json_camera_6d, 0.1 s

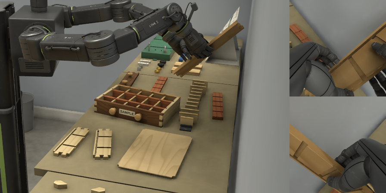R 235 -178 1532, 60 17 78, 37 81 -46, 12, tips 13 25 105, 18 50 105, 4 50 105, -11 50 102, -23 56 92. L 184 -140 1575, 40 78 -48, -62 -16 -77, 52, tips 13 -7 105, 18 -71 105, 3 -71 105, -10 -71 102, -23 -66 92. Base. Camera 720, 4 -93 -38
{"right": {"position": [0.235, -0.178, 1.532], "rotation": [0.712, -0.562, -0.422, 0.367, 0.809, -0.459], "gripper": 0.012, "thumb": [0.013, 0.025, 0.105], "index": [0.018, 0.050, 0.105], "middle": [0.004, 0.050, 0.105], "ring": [-0.011, 0.050, 0.102], "little": [-0.023, 0.056, 0.092]}, "left": {"position": [0.184, -0.140, 1.575], "rotation": [0.674, -0.608, -0.420, -0.620, -0.157, -0.768], "gripper": 0.052, "thumb": [0.013, -0.007, 0.105], "index": [0.018, -0.071, 0.105], "middle": [0.003, -0.071, 0.105], "ring": [-0.010, -0.071, 0.102], "little": [-0.023, -0.066, 0.092]}, "base": [0.000, 0.000, 0.000]}

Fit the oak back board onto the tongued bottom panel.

{"right": {"position": [0.235, -0.178, 1.532], "rotation": [0.712, -0.562, -0.422, 0.367, 0.809, -0.459], "gripper": 0.000, "thumb": [0.013, 0.029, 0.105], "index": [0.018, 0.045, 0.106], "middle": [0.004, 0.045, 0.105], "ring": [-0.011, 0.044, 0.102], "little": [-0.023, 0.050, 0.092]}, "left": {"position": [0.184, -0.140, 1.575], "rotation": [0.673, -0.609, -0.420, -0.621, -0.157, -0.768], "gripper": 0.037, "thumb": [0.017, -0.053, 0.088], "index": [0.017, -0.043, 0.099], "middle": [0.003, -0.056, 0.103], "ring": [-0.010, -0.064, 0.102], "little": [-0.023, -0.065, 0.092]}, "base": [0.000, 0.000, 0.000]}
